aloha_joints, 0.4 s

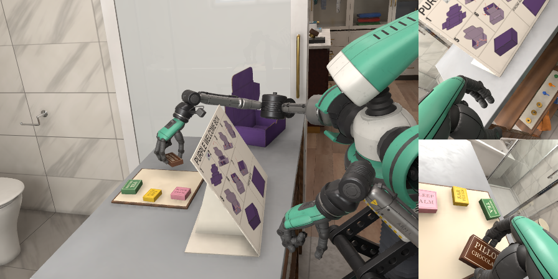R joints 86 60 -55 80 82 -70 -8, 651 -351 73, 0 0 -100, 92 38 0, 41, tips 15 17 124, 23 72 125, 6 73 125, -10 41 57, -22 41 51. L joints 16 63 26 135 92 -92 -6, 395 267 100, -1 1 -100, -70 71 2, 40, tips 15 -19 125, 24 -74 125, 7 -74 125, -10 -40 66, -21 -39 59. Torso joints 151. Base. Camera 653 927 645, -10 -92 -38, -99 14 -8
[0.287, 1.098, 0.446, 2.352, 1.606, -1.609, -0.098, 0.42, 0.015, -0.019, 0.125, 0.024, -0.074, 0.125, 0.007, -0.074, 0.125, -0.010, -0.040, 0.066, -0.021, -0.039, 0.059, 1.500, 1.040, -0.958, 1.388, 1.428, -1.217, -0.132, 0.42, 0.015, 0.017, 0.124, 0.023, 0.072, 0.125, 0.006, 0.073, 0.125, -0.010, 0.041, 0.057, -0.022, 0.041, 0.051, 0.151, 0.000, 0.000, 0.000]

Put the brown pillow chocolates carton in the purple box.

[0.287, 1.098, 0.445, 2.352, 1.606, -1.609, -0.098, 0.41, 0.015, -0.019, 0.125, 0.024, -0.074, 0.125, 0.007, -0.074, 0.125, -0.010, -0.040, 0.066, -0.021, -0.039, 0.059, 1.368, 1.335, -0.840, 1.553, 1.739, -1.265, -0.448, 0.27, 0.016, 0.029, 0.123, 0.023, 0.066, 0.124, 0.006, 0.066, 0.123, -0.010, 0.042, 0.056, -0.021, 0.041, 0.051, 0.151, 0.000, 0.000, 0.000]
